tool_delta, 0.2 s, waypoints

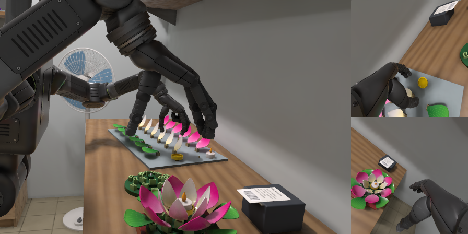R -3 123 494, 0 100 0, 97 0 25, 96, tips 15 -12 123, 21 106 124, 4 106 125, -13 107 122, -28 104 102. L 7 303 1195, -1 100 0, -98 -1 19, 64, tips 15 -8 124, 24 -87 126, 7 -87 125, -10 -40 66, -21 -39 60. Base. Camera 425, 1 21 98, 100 -6 0

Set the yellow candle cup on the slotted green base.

R500500500500500500500 L519479534501500507502t500502500i500499500m500500500r500500500l500500500
